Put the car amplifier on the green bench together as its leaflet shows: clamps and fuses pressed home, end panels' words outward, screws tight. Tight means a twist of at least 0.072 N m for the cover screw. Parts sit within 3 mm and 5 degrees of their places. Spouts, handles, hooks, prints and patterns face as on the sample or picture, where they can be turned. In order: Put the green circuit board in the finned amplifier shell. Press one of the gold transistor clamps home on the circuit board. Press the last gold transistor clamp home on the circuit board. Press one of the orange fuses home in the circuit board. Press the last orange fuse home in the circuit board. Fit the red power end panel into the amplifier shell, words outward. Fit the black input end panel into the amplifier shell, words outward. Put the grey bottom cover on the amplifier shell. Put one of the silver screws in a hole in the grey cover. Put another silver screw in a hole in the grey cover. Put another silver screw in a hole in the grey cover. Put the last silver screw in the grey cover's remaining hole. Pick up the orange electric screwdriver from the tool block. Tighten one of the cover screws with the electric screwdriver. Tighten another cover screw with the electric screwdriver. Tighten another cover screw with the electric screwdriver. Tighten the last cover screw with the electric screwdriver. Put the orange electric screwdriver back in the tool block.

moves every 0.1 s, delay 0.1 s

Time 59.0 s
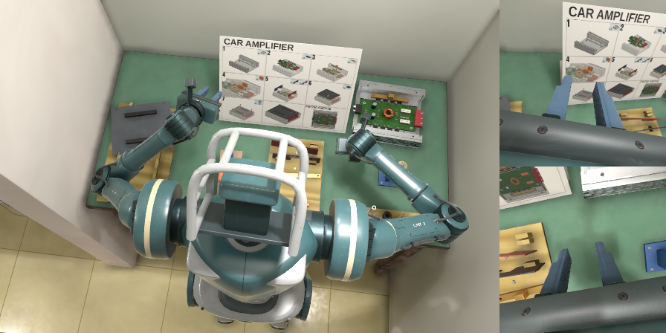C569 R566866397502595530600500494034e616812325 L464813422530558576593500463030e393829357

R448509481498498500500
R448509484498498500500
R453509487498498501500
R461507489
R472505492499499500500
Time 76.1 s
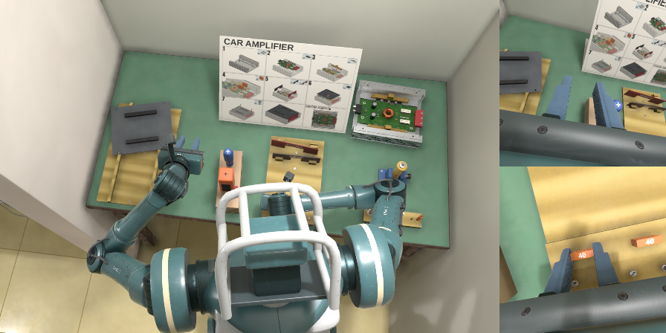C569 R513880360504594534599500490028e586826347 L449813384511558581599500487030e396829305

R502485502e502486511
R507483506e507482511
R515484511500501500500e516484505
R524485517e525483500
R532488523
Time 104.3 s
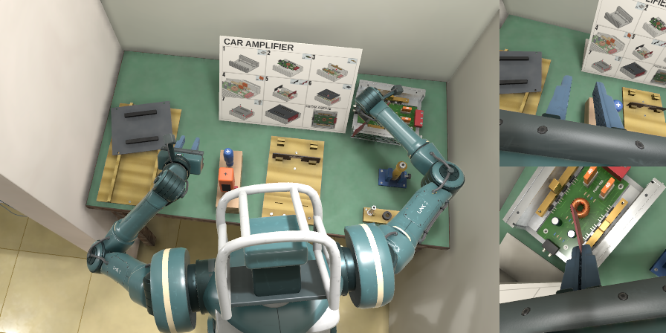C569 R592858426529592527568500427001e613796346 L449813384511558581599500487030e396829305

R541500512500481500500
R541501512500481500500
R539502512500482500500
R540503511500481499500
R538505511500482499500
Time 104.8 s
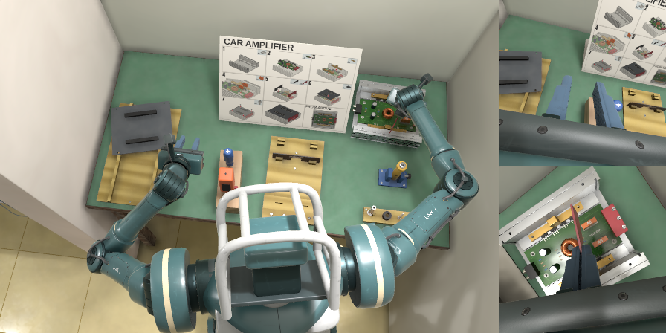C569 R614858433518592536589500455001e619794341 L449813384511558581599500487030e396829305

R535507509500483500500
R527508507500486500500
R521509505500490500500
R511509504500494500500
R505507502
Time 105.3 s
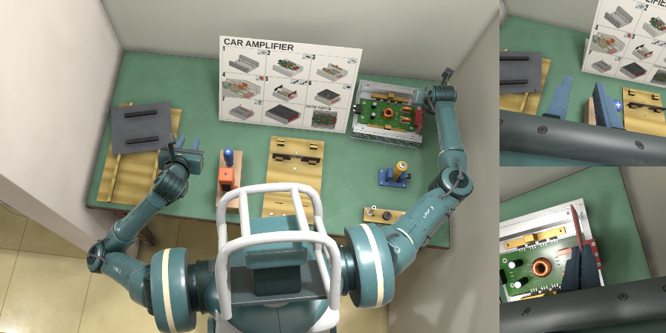C569 R631862439507592540598501481001e615796344 L449813384511558581599500487030e396829305

R501503500500499499500
R501501500
R500500500
hold
R500500500
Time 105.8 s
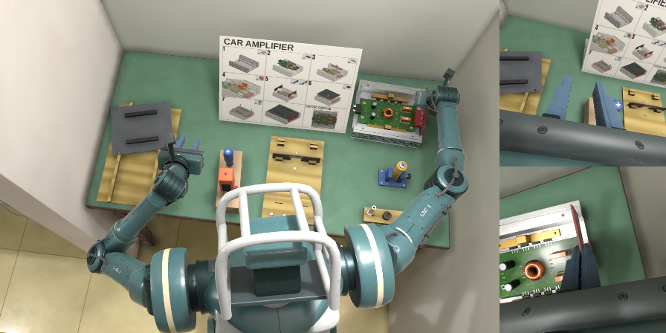C569 R632864439507591540599500483001e614797345 L449813384511558581599500487030e396829305

R501503500501500500500
R500505500
R500507500501500501500
R500508500
R500508500
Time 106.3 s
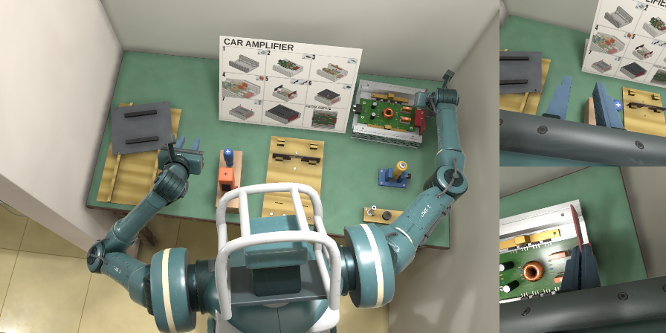C569 R632866439507591541599501483001e614798345 L449813384511558581599500487030e396829305

R500505500
R500502500
hold
hold
R500504500
R500508500
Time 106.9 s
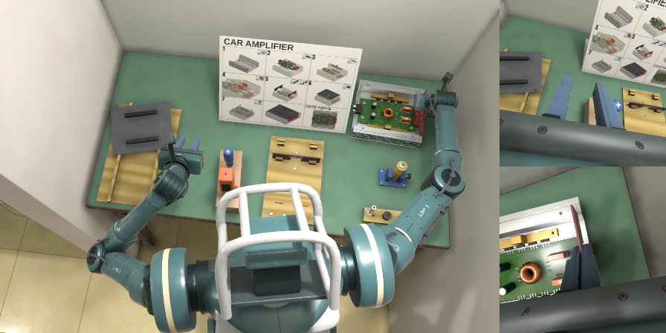C569 R632868439506591541599501483001e613799345 L449813384511558581599500487030e396829305

R500513500
R500516499
R500516499
R500513500
R500509500
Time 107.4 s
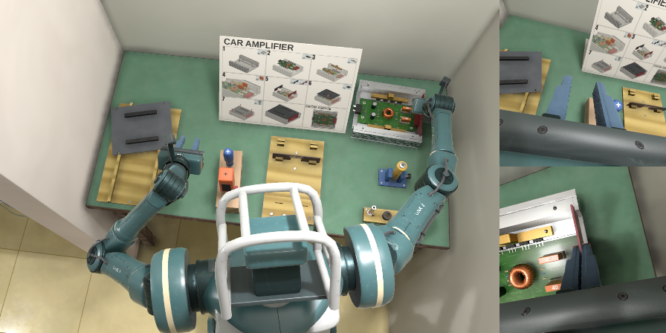C569 R632874439506591541599501483001e609803347 L449813384511558581599500487030e396829305

R500505500
R500504500
hold
hold
R500504500500500499513
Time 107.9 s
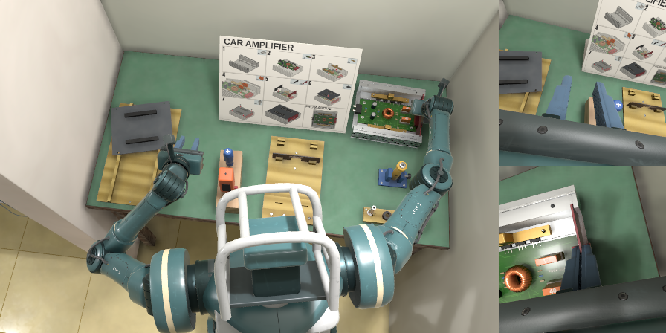C569 R632877439506591541599501483001e607804349 L449813384511557581599500487030e396829305

hold
hold
hold
R498501501
R498498501
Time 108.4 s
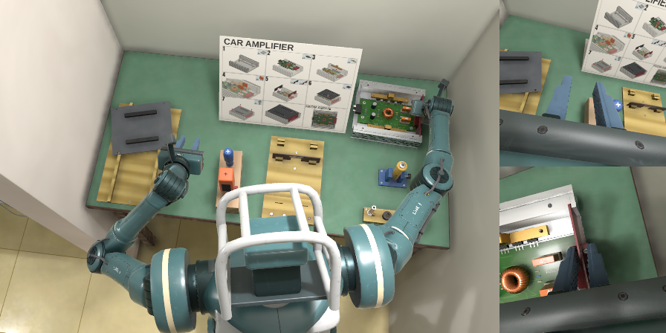C569 R633877439507591541599500483014e607804348 L449813384511558581599500487030e396829305

R498494501
R500486500
R498481499500498501500
R492479497501495501500
R484480496501493500508
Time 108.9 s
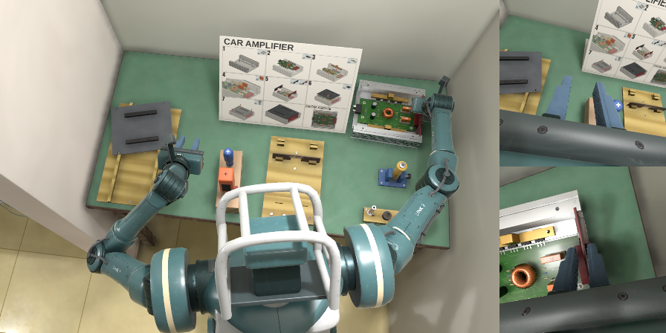C569 R632872439506591541599501484014e611801346 L449813384511558581599500487030e396829305

R475484492501489500500
R466488489502485500500
R461492486502482500500e517491481
R459494485502481500500e514491484
R458494485502481501500
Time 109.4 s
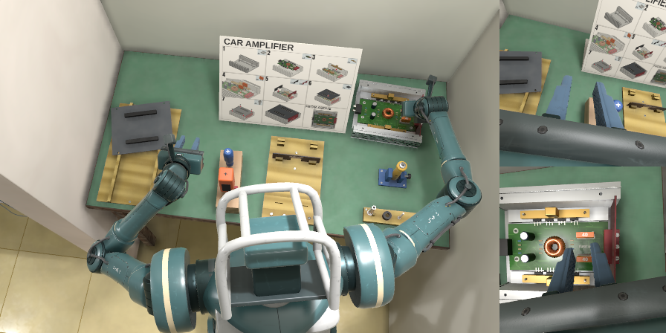C569 R617865434497590544600500507022e622796336 L449813384511558581599500487030e396829305

R457495485501480501500
R458496485501480501500
R457497484502480501500
R457498484502481502500
R458498484502481502500
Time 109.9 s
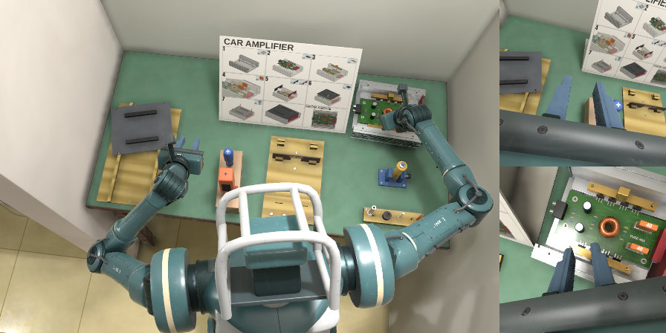C569 R597862426482588543592500539022e626794331 L449813384511558581599500487030e396829305

R458498484501481501500
R457499484501481501500
R458500484501481502500
R458501483501481502500
R458501483501480502500
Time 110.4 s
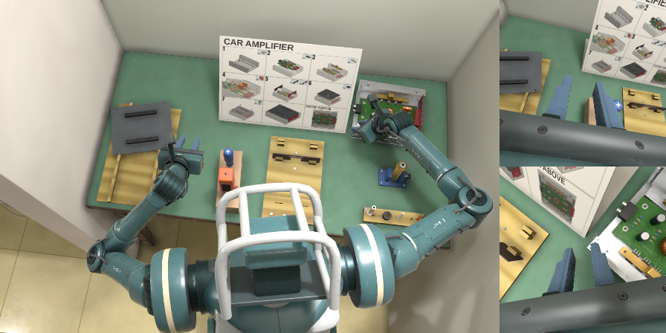C569 R572861415464586536571500571022e626795331 L449813384511558581599500487030e396829305

R458502483501481502500
R459503483501481502500e492505510
R458504482501481502500
R459504483501481502500
R459505482500481503500
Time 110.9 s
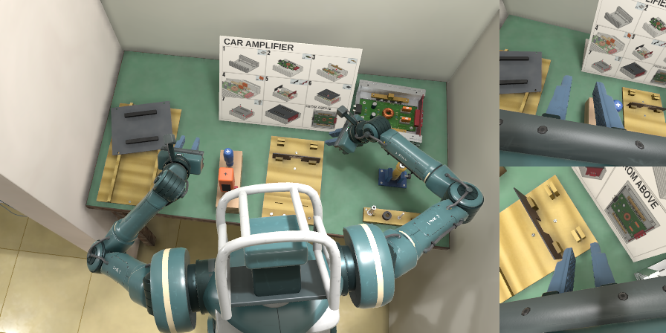C569 R550863406451584522541500591022e622799335 L449813384511558581599500487030e396829305

R464505484500483502500
R469504486500486502500
R478503490500490501500
R486502494500493501500
R494501497
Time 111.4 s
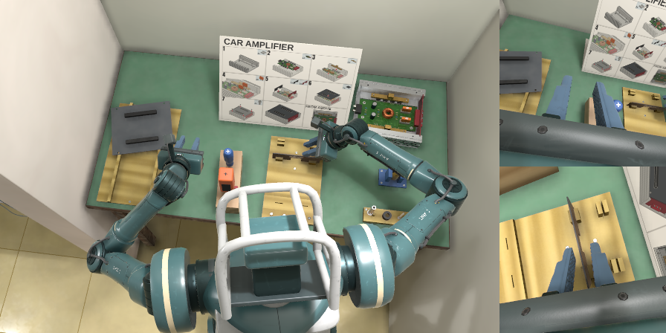C569 R532865397443582507513500599022e615804341 L449813384511558581599500487030e396829305

hold
hold
hold
R500507500502500500500
R500515499503500500500
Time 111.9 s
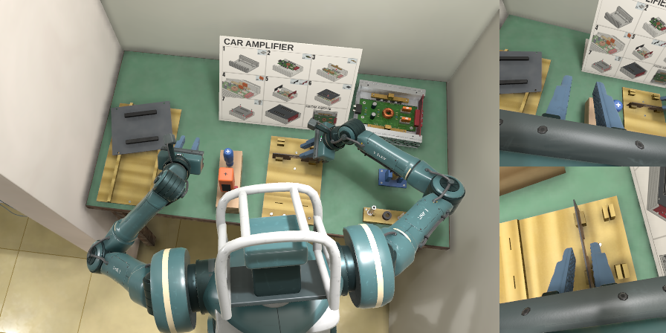C569 R531865396443582506510500599022e614804341 L449813384511558581599500487030e396829305

R500520498502500500500
R500521499502500500500
R500519500
R500513500
R500506500
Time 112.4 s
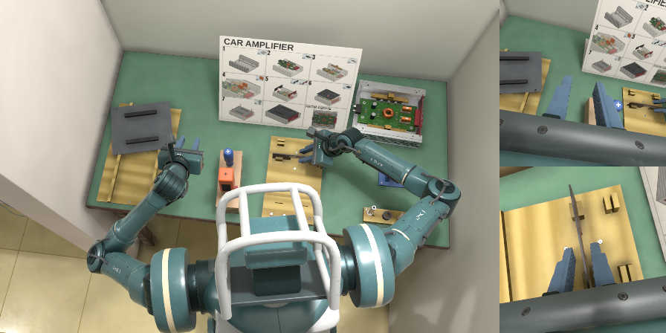C569 R531875396443581509510496599022e613808340 L449813384511558581599500487030e396829305

R500502500
hold
hold
R500500500500500500478
hold
hold
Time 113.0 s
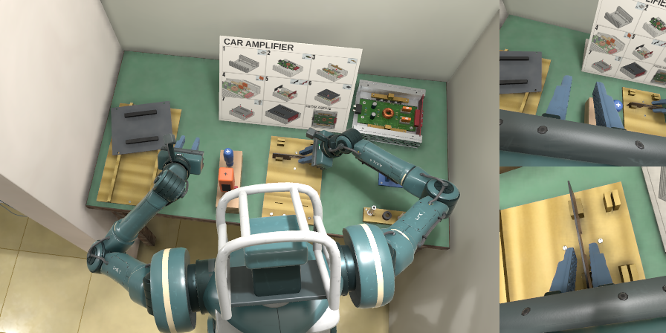C569 R531876396443582509510496599014e613809340 L449813384511558581599500487030e396829305

hold
hold
hold
R500498500
R500495500
R500490500
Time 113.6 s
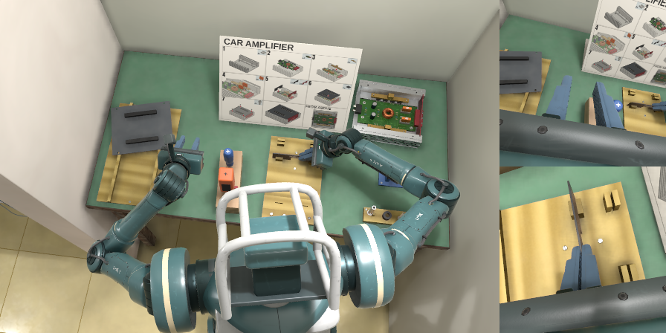C569 R531876396443582509510496599001e613809340 L449813384511558581599500487030e396829305

R500485500
R501482500500501500500
R502480500500504500500
R504482501500507501500
R506486501500511501500
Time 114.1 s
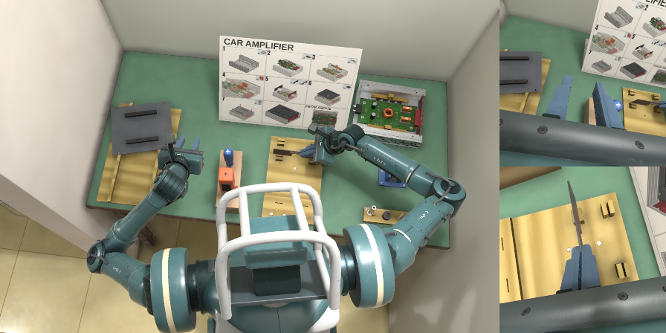C569 R531868396443582510513496599001e615806339 L449813384511558581599500487030e396829305

R508490502499515500500
R509493503499517500500
R510496503500518500500
R511496503500519501500e508494492
R510495502500519501500e507494493
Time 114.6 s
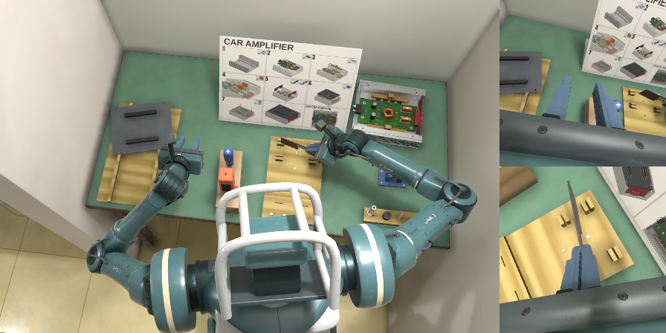C569 R536863397448581527542497591001e620802335 L449813384511558581599500487030e396829305

R511495502500519500500
R511496502500519500500
R511495503499519501500
R511495502499519501500
R512496502500519500500
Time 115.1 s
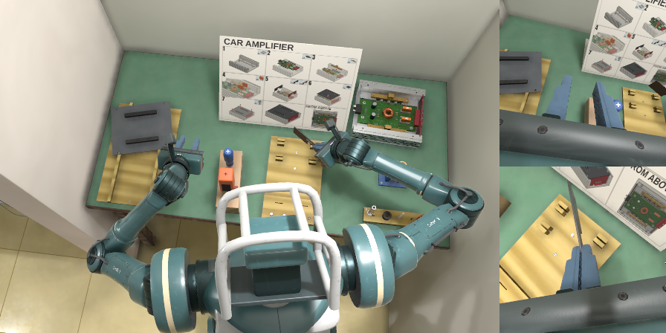C569 R542860399460581542571498570001e623801332 L449813384511558581599500487030e396829305

R512496502500519500500
R511495502500519500500
R511495501500519500500
R511496501500519501500
R512496501499519501500
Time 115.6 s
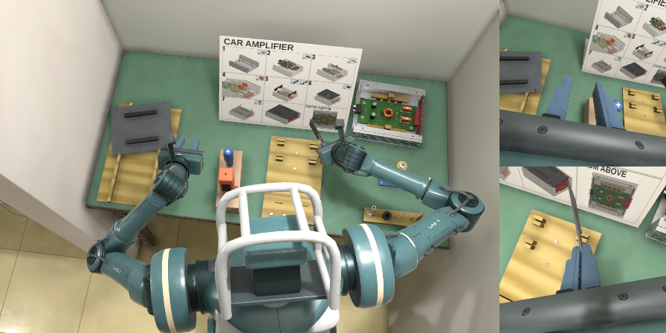C569 R547858399475581553590498544001e624802330 L449813384511558581599500487030e396829305

R512495501499519500500
R512495501500519500500e497502504
R512496500500519500500e496502505
R512496501500519500500e496503505
R514496503500518500500
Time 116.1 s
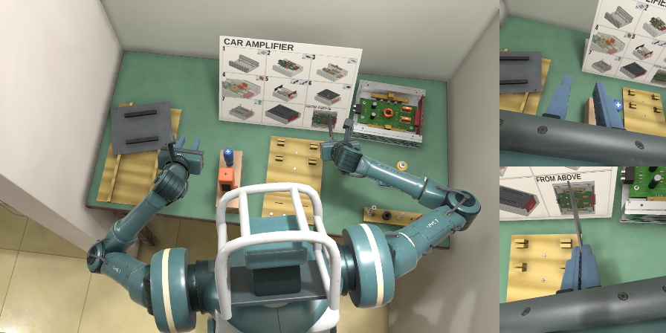C569 R554856400495582558600499510001e622804331 L449813384511558581599500487030e396829305

R518496507500515500500
R523496513500511500500
R529497522500508500500
R533499530
R532502536500502500500
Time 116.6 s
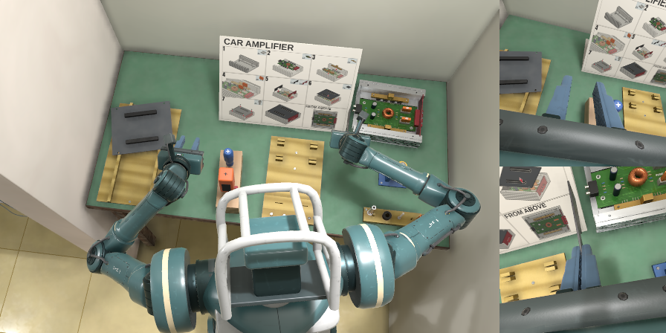C569 R567854408509582557599500484001e622803332 L449813384511558581599500487030e396829305

R528505541
R521509545
R514511546500499500500
R508513540
R505513532
